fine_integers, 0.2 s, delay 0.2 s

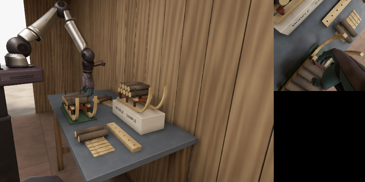R 360 -180 183, 13 65 -75, -19 -72 -67, 46, tips 15 16 124, 23 77 126, 6 77 125, -10 40 64, -21 39 58. Base. Camera -265 -1095 465, 76 60 -24, 63 -77 4
36029,-18048,18285,-23958,2935,-677,4643,1510,1597,12446,2344,7732,12573,604,7748,12518,-992,3999,6399,-2124,3885,5768,0,0,0

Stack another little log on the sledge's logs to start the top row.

45404,-13636,20507,-25687,2051,-267,4558,1510,1697,12446,2347,7709,12571,598,7776,12512,-993,3999,6599,-2140,3873,5912,1,-4,0
